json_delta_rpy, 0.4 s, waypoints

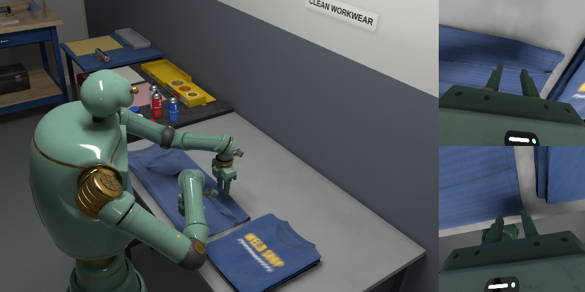R 344 -41 67, -1 1 -100, 38 -93 -1, 37. L 495 131 85, -1 0 -100, 34 -94 -1, 38. Base. Camera 183 -1221 1194, 18 82 -55, 98 -19 3

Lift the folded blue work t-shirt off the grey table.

{"right": {"position": {"x": 5.0, "y": -6.4, "z": -19.2}, "rotation": {"roll": 0.0, "pitch": -0.4, "yaw": 0.0}, "grip": 0.33}, "left": {"position": {"x": 47.6, "y": -73.6, "z": -19.3}, "rotation": {"roll": 0.1, "pitch": -0.5, "yaw": 2.8}, "grip": 0.34}}
